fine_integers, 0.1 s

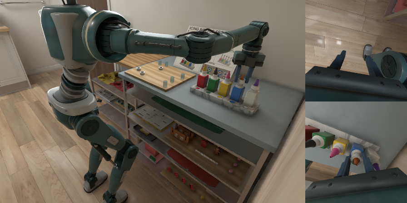R 476 -580 990, -1 0 -100, 55 -84 -1, 35. L 144 290 462, -1 0 -100, -1 -100 1, 61. Base. Camera -311 -790 1309, 61 59 -53, 70 -71 1
47579,-57999,98987,-30058,-8971,108,3511,14361,28976,46211,31365,-127,-189,6136,0,0,0

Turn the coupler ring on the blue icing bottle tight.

47585,-57998,98974,-27177,-15710,130,3510,14359,28951,46235,31366,-127,-190,6136,2,0,0
